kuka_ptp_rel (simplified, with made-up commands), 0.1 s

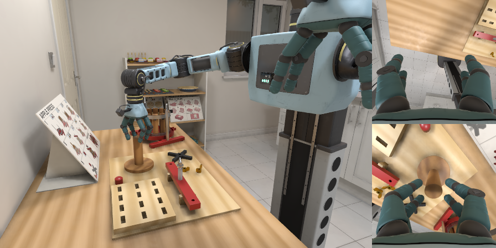R joints 69 65 -76 97 -100 86 -88, 478 -339 916, 0 0 -100, 50 -87 0, 41, tips 18 -29 131, 19 29 131, -19 29 131, -19 -29 131. L joints 125 66 -98 108 -69 108 -45, 409 291 1167, 0 0 -100, 0 -100 0, 112, tips 19 66 131, 19 -66 131, -19 -66 131, -19 66 131. Torso joints 721. Base. Camera 744 470 1212, -49 -82 -28, -86 51 0

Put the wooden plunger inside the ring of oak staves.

R: PTP_REL {A1 -0.08, A2 -0.18, A3 -0.02, A4 -0.32, A5 0.04, A6 0.03, A7 -0.11}
R: GRIP(32.4)
